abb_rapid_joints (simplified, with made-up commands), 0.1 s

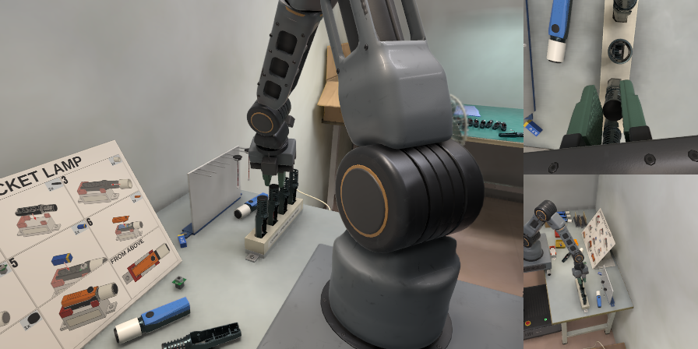R joints 41 23 125 -46 19 78, 352 -309 157, 9 -38 -92, -97 -23 0, 21. Torso joints 577. Base. Camera 47 375 490, 41 -82 -40, -90 -44 0
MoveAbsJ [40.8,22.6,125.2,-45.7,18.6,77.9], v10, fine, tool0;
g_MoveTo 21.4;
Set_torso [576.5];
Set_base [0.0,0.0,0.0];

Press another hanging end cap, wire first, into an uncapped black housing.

MoveAbsJ [40.8,22.8,125.2,-46.2,18.4,78.3], v20, fine, tool0;
g_MoveTo 36.4;
